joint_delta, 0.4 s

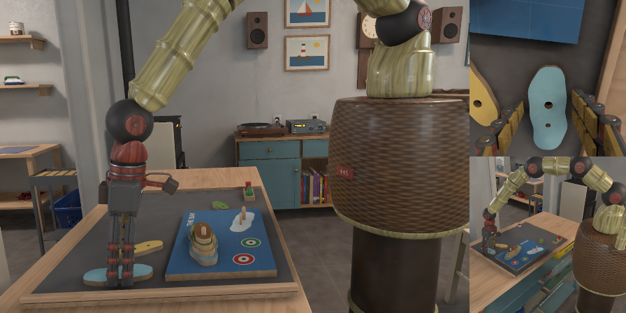R joints -5 57 29 56 -5 30 21, 774 51 34, 14 -3 -99, 21 98 0, 66. Torso joints 410. Base. Camera 789 678 368, -37 -91 -21, -92 38 -3

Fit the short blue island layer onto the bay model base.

R502500501501508497492472
